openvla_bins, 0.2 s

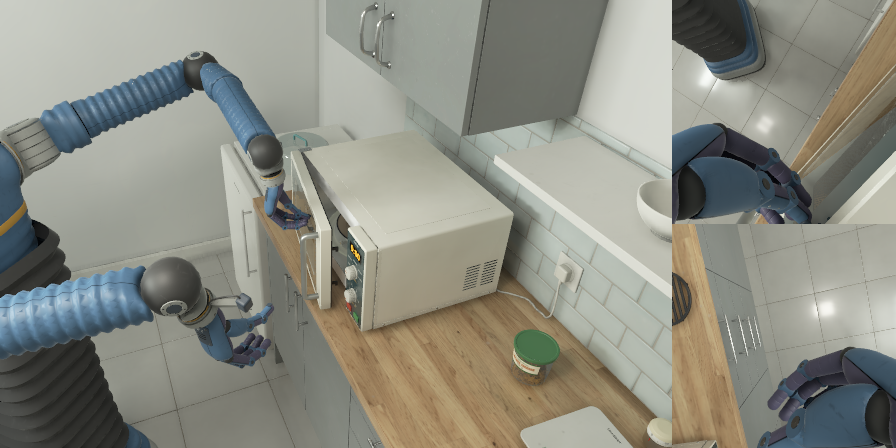R -129 182 1017, 55 -4 83, -18 97 17, 46, tips 15 11 144, 23 72 143, 5 72 142, -10 73 138. L -87 -20 1551, 73 47 49, 66 -67 -35, 0, tips 15 -37 144, 23 -47 143, 6 -46 143, -10 -46 137. Camera 2054, 1 -81 -58

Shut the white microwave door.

128 128 128 128 128 128 102 128 128 128 128 128 128 128 128 128 128 128 128 141 127 129 128 127 121 1 128 128 128 128 128 128 128 128 128 128 128 128
